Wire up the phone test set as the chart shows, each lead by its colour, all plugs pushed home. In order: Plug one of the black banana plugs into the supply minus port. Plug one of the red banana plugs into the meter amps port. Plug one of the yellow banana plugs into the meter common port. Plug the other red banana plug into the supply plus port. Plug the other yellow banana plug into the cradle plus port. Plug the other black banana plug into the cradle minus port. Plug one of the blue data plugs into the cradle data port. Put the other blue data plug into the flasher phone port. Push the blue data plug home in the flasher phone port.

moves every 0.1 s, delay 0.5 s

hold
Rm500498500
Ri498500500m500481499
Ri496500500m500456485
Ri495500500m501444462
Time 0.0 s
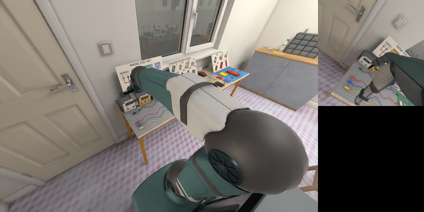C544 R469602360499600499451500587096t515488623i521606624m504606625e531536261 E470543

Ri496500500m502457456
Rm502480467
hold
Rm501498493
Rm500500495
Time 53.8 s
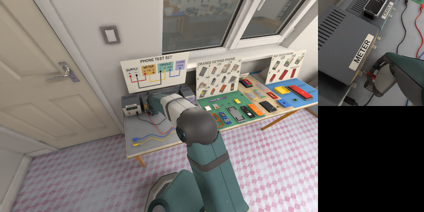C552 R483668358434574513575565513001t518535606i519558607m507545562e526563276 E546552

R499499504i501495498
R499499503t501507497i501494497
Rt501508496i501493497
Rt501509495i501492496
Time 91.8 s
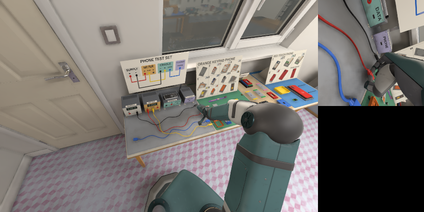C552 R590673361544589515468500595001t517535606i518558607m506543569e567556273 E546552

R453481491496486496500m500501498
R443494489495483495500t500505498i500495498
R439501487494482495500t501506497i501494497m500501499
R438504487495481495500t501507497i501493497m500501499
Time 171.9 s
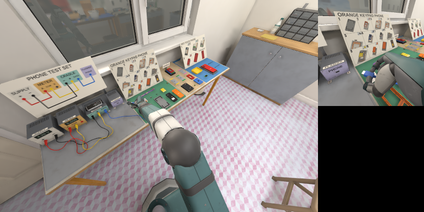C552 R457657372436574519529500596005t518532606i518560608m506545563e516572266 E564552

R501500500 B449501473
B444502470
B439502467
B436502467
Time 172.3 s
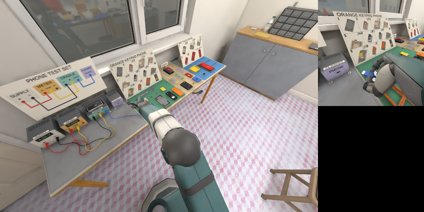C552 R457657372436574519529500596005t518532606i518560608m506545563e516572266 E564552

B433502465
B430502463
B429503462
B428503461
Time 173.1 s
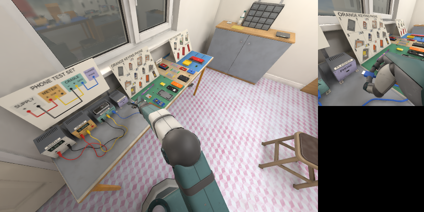C552 R457657372436574519529500596005t518531606i518560608m506545563e514572265 E564552

B433502465
B436502467
B439502467
Rt499501500 B443502469
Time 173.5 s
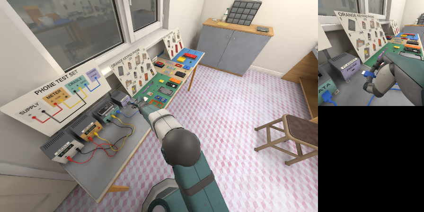C552 R457657372436574520529500596005t518531606i518560608m506545563e516572266 E564552

B448502473
R500499500 B453501476
B459501479
B465501481
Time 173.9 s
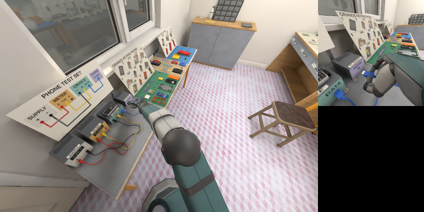C552 R457657372436574520529500596005t518531606i518560608m506545563e517572266 E564552

R500500500 B471501485
B478501489
B484501493
B491501496
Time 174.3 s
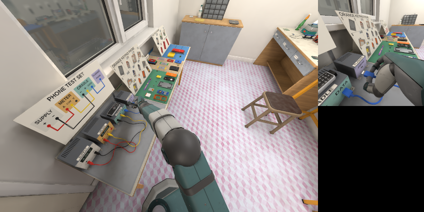C552 R457657372436574520529500596005t517531607i518560608m506545563e516572266 E564552

hold
hold
hold
hold
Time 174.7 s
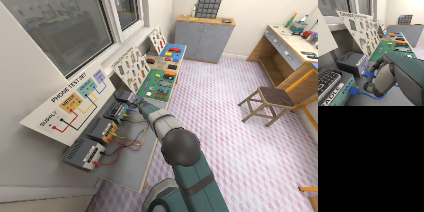C552 R457657372436574519529500596005t517531607i518560608m506545563e517572266 E564552

hold
hold
hold
hold
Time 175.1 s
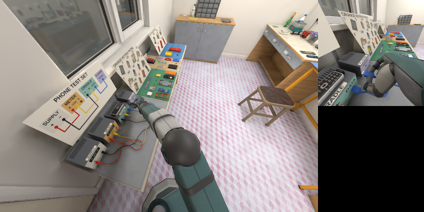C552 R457657372436574519529500596005t517531607i518560608m506545563e516572266 E564552

hold
R501500500 B500500501
R503500501 B500500502
R503499501 B500500504
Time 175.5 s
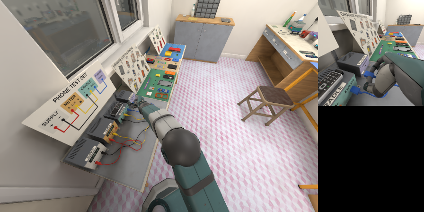C552 R457657372436574519529500596005t517531607i518560608m506545563e516572266 E564552

R504499501500501500500 B500500506
R505500502 B500500508
R506500503500501500500 B500500509
R508500503500501500500 B500500510
R511499504500502500500 B500500512
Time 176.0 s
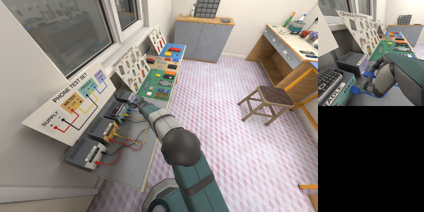C552 R458657372436574520529500596005t517531607i518560608m506545563e517572266 E564552

R513499505500502500500 B500500513
R514500506500502500500 B500500514
R516500506500503500500 B500500516
R518500506500503500500 B500500517
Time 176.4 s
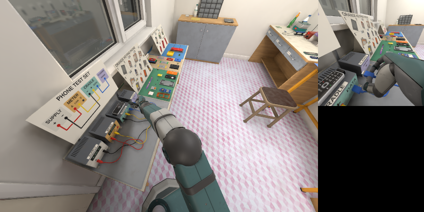C552 R460657373436574520530500595005t517531607i518560608m506545563e517572266 E564552

R520500507500503500500 B500500518
R521500507500503500500 B500500519
R523500507500504500500 B500500520
R525500508500504500500 B499500521
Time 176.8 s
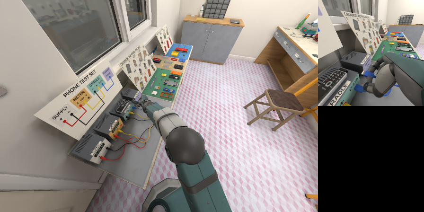C552 R465657375437574522533500594005t517531607i518560608m506545563e519572267 E564552

R526500508500504500500 B499500522
R527500507500504499500 B500500523
R528499507500504500500 B500500524
R530500508500505500500 B500500523
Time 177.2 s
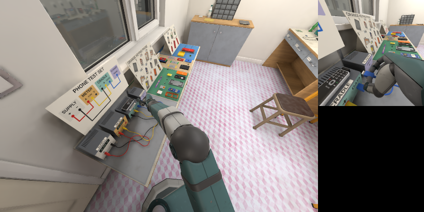C552 R473657378437574525537500593005t517531607i518560608m506545563e522571268 E564552

R530500507500505500500 B500500524
R532500507500505500500 B500500524
R532499506500505499500 B500500524
R533499506500505499500 B500500524
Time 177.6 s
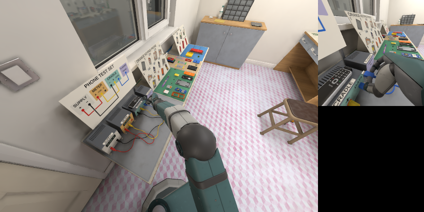C552 R484657381439574529543500590005t517531607i518560608m506545563e527570269 E564552

R533499505500505500500 B500500525
R533500504500505500500 B500500525
R533500504500505500500 B499500524
R533500503500505500500 B499500523
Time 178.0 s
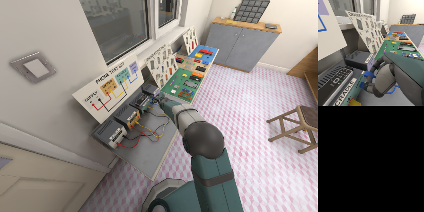C552 R499657384442574533550500587005t517531607i518560608m506545563e532570270 E564552

R533500502500505500500 B500500523
R532500502500505499500 B500500523
R532500502500505499500 B500500521
R531500501500505500500 B500500521
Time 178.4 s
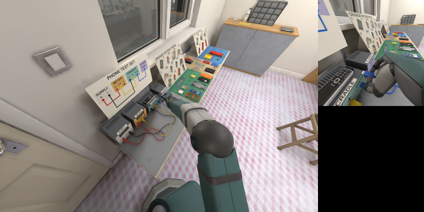C552 R511657386444574537555500583005t517531607i518560608m506545563e537569270 E564552

R530500500500505500500t500502499i500496498 B500500520
R529500500500504500500 B500500519
R527499500500504499500 B500500518
R526499499500504500500 B500500516
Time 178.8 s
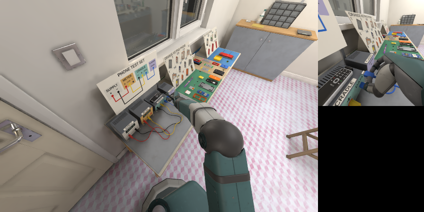C552 R527657387447574542562500579005t517531607i518560608m506545563e543568270 E564552

R525499498500504500500 B500500515
R524500498500504500500 B500500514
R521500499500503500500 B500500513
R519500499500503499500 B500500511
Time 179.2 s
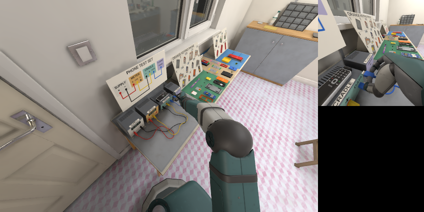C552 R540657387450574545567500574005t517532607i518560608m506545563e548567270 E564552

R517500498500503499500 B500500509
R516500498 B499500508
R514500498500502500500 B499500507
R511499498500502500500 B500500505
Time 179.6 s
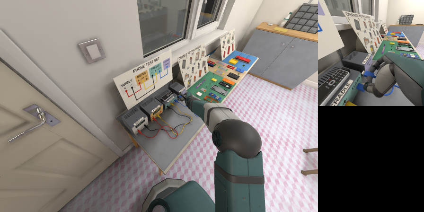C552 R549657387452574547571500571005t517532607i518560608m506545563e551567269 E564552

R509500499 B500500503
R508500499500501500500
R506500499500501500500
R505499499500501500500
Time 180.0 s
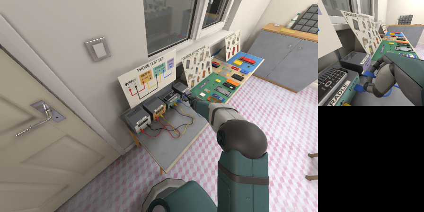C552 R556657386455574549573500568005t517532607i518560608m506545563e554567269 E564552

R504500499
hold
R500500500
hold
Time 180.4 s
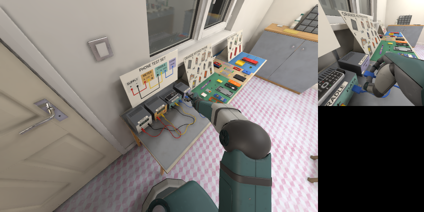C552 R560657386456574550575500566005t517532607i518560608m506545563e555566269 E564552

hold
R505501502500500499500
R511502504
R518504506499501498500
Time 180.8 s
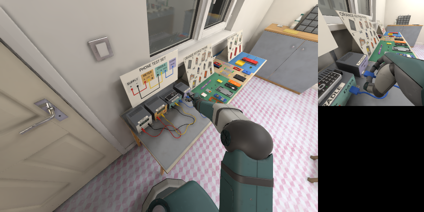C552 R562657385456574550575500566005t517532607i518560608m506545563e556566268 E564552

R524506509498501497500
R530509514498500495500
R531512518498500495500
R518516520498499496500t500502498i501495497
R503517521499498498500t500503498i501494497m500500499
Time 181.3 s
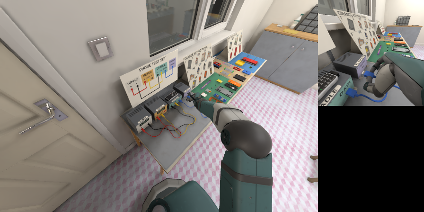C552 R565658386457575550576499565005t517532607i518560608m506545563e557567269 E564552

R494514517500498499500t500504498
R493509511t500505497i501493496
R496504505t500504498
Rt500501499i501496498
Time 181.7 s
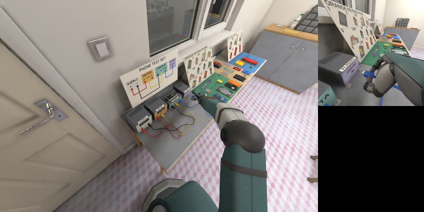C552 R577662393463580548576497565005t517532607i518560608m506545563e561575273 E564552

hold
hold
hold
R499500500502499499500t500502498i501495497
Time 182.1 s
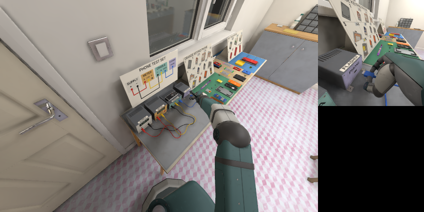C552 R575668399462580546574496567005t518532606i518560608m506545563e561585278 E564552

R498501501504499498500t500503498i501494497
R497503503506498497500
R496503505506498497500t500505498i501492497
R494503506505499498500
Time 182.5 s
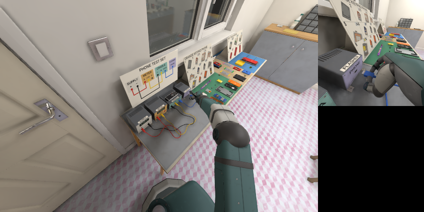C552 R575668400462580546574496567005t518532606i518560608m506545562e561586278 E564552

R493502507504499500500
R494501506
R496499504
R497499502
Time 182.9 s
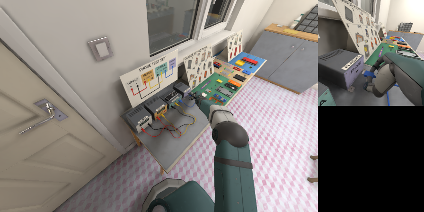C552 R574669401464578550572489569005t518532606i518560608m506545562e561586278 E564552

hold
R499500502
hold
R499500502499500500500t500506497i502491495
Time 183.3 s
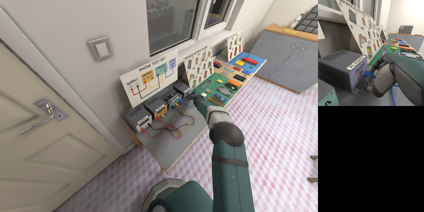C552 R571669403464576553571486569005t518532607i518560608m506545562e560589280 E564552

R498501502t500507496i502490494
R497501502t501509495i502488493
R497500502500500500500t501510495i502487493
R497500502t502512494i503486491
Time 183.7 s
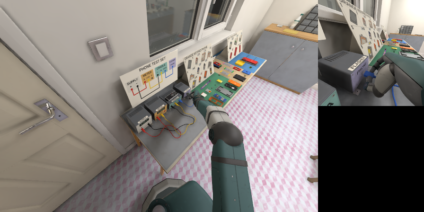C552 R571669404463576553571486569005t517532607i518560608m506545562e560590280 E564552

Rt502513494i503485491
R497500502
hold
hold
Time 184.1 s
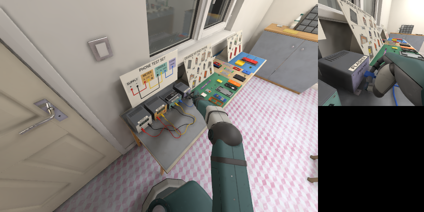C552 R570669405463577553571487569005t517532606i518560608m506545562e559590280 E564552

hold
Rt503513493i501483489
R496499502t503514493
R495500503500499500500
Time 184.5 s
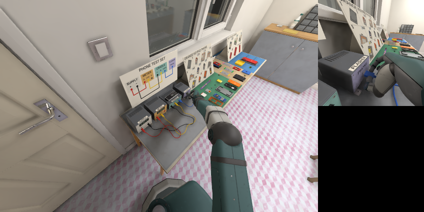C552 R570669405463576553571487569004t517533606i521560608m506545562e559591280 E564552

R496500504
R495500505
R494500505
R495500505
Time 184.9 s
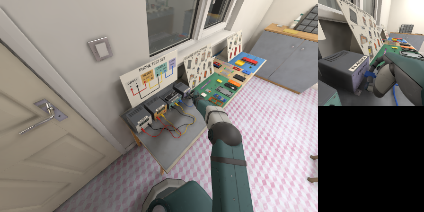C552 R570669405463576553571487569005t516532606i518560608m506545562e559591280 E564552

R495499504499499500500
R495499503
R495499503
R498500502
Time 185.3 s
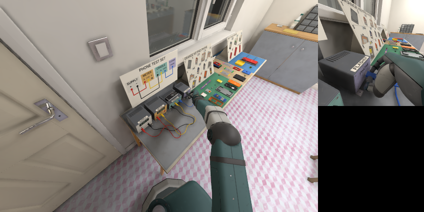C552 R569669406462576552571487569005t516532607i518560608m506545562e559591281 E564552

R500499500501500500500
hold
hold
Rt503511495i503487493
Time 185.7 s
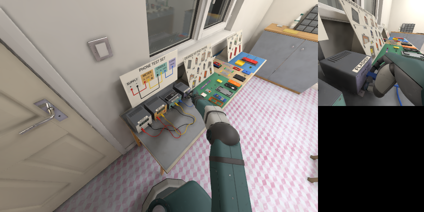C552 R568669406462577552571488570004t516533607i518560608m506545562e559592281 E564552

Rt501504498i501495498
Rt500499500i500501500
R498499501500499499500t499496501i498503500
R499500501t500494501i499505500
Rt500491501i499509499m500499505
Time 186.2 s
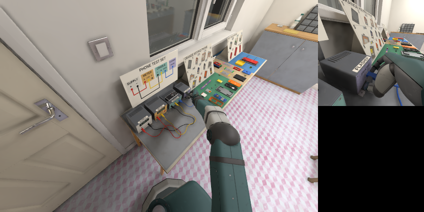C552 R569669406462576552571488569004t517532607i518560608m506545562e559592281 E564552

Rt500495500m500498507
Rt500498499i499504499m500499509
R502500499
R504500496499501501500i500499500m500501505
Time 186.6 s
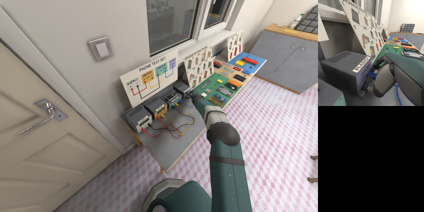C552 R568669406462576552571488570006t516531607i518562608m506545562e559592281 E564552

R506501494498502503500
R507501492497503504500
R508501491497503504500
R507501492497503503500
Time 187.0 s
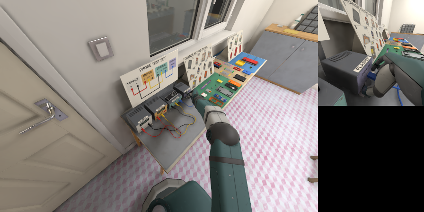C552 R568669406462577552570487570017t516524607i517570607m506543569e559592281 E564552

R505501495498502502500
R503500497499501501500
hold
hold
